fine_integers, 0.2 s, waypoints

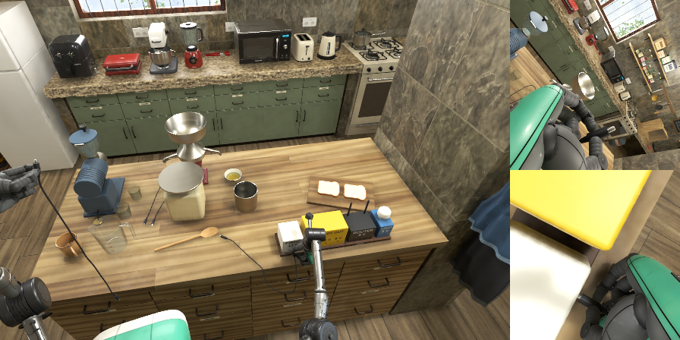R 522 -465 36, 18 69 -70, -2 -71 -71, 1, tips 19 35 106, 19 56 108, 7 46 63, -10 43 56, -22 42 51. L 419 197 718, 42 -91 4, -87 -39 29, 1, tips 17 -35 106, 19 -56 108, 6 -46 63, -10 -44 56, -23 -42 51. Base. Camera -154 -222 1170, 74 -9 -67, -14 -99 -1
52248,-46480,3596,-23523,1100,-2054,107,1924,3487,10572,1854,5627,10775,665,4561,6275,-1039,4340,5587,-2194,4237,5088,41855,19652,71809,15487,-6966,13355,72,1714,-3489,10577,1858,-5566,10771,624,-4557,6253,-1003,-4360,5578,-2256,-4236,5086,0,0,0

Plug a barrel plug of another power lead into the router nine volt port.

52684,-46446,3655,-23537,1115,-2099,0,1949,3881,10385,1888,5289,10587,664,4561,6274,-1039,4340,5586,-2194,4137,5088,41861,19650,71808,15485,-6968,13351,0,1828,-4372,10105,1981,-4740,10313,624,-4557,6253,-1003,-4360,5578,-2256,-4236,5086,1,-1,1
